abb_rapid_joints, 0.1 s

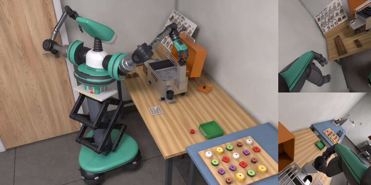R joints 33 133 -12 105 97 -107 106, 311 -548 382, 0 -1 -100, -35 -94 1, 21, tips 14 28 125, 24 63 125, 6 64 125, -10 43 56, -22 42 51. L joints 137 99 -70 121 113 -104 11, 306 367 402, 0 0 -100, -94 34 0, 35, tips 15 -22 124, 24 -72 126, 6 -72 125, -10 -41 66, -22 -39 60. Torso joints 205. Base. Camera -1174 -1253 1265, 66 48 -58, 57 -82 -4
T_ROB_R: MoveAbsJ [33.4,133.5,-12.3,105.1,96.8,-107.2,106.3], vmax, fine, tool0;
T_ROB_R: g_MoveTo 20.6;
T_ROB_R: Set_thumb [14.3,27.9,124.5];
T_ROB_R: Set_index [23.6,62.6,125.4];
T_ROB_R: Set_middle [5.8,64.3,125.2];
T_ROB_R: Set_ring [-10.0,43.2,55.7];
T_ROB_R: Set_little [-21.8,41.9,50.6];
T_ROB_L: MoveAbsJ [137.5,99.4,-70.3,121.1,112.7,-103.9,10.9], vmax, fine, tool0;
T_ROB_L: g_MoveTo 35.3;
T_ROB_L: Set_thumb [15.3,-21.5,124.3];
T_ROB_L: Set_index [23.8,-71.9,125.7];
T_ROB_L: Set_middle [6.3,-71.8,125.4];
T_ROB_L: Set_ring [-10.2,-40.6,66.3];
T_ROB_L: Set_little [-21.6,-38.7,59.5];
Set_torso [205.4];
Set_base [0.0,0.0,0.0];

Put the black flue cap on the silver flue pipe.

T_ROB_R: MoveAbsJ [33.5,133.5,-12.3,105.0,96.9,-107.3,106.2], vmax, fine, tool0;
T_ROB_R: g_MoveTo 22.5;
T_ROB_R: Set_thumb [14.3,26.9,124.5];
T_ROB_R: Set_index [23.6,64.6,125.4];
T_ROB_R: Set_middle [5.8,66.3,125.2];
T_ROB_R: Set_ring [-10.1,43.4,55.6];
T_ROB_R: Set_little [-21.3,41.5,50.9];
T_ROB_L: g_MoveTo 35.4;
T_ROB_L: Set_thumb [15.4,-20.9,124.4];
T_ROB_L: Set_index [23.7,-72.0,125.7];
T_ROB_L: Set_middle [6.3,-71.9,125.3];
T_ROB_L: Set_ring [-10.2,-40.7,65.8];
T_ROB_L: Set_little [-21.3,-38.7,59.6];
Set_base [0.2,-0.1,0.0];
